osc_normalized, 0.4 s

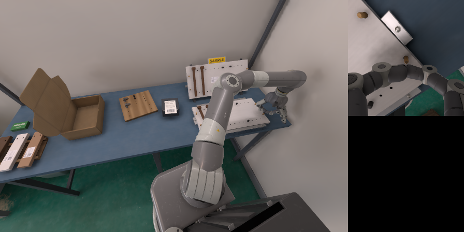R 287 -668 50, 0 -6 -100, -82 -57 4, 0, tips 0 -10 156, 30 116 164, 0 7 161, -30 116 164. Base. Head -23 53. Camera 8 125 746, 56 -23 -79, -39 -92 0

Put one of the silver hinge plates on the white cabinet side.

[0.111, 0.317, 0.178, -0.358, -0.154, 0.194, 0.76, 0.000, -0.077, 0.011, 0.000, 0.045, -0.039, 0.000, 0.106, 0.021, 0.000, 0.041, -0.037, 0.000, 0.000, 0.000, 0.000, 0.000]
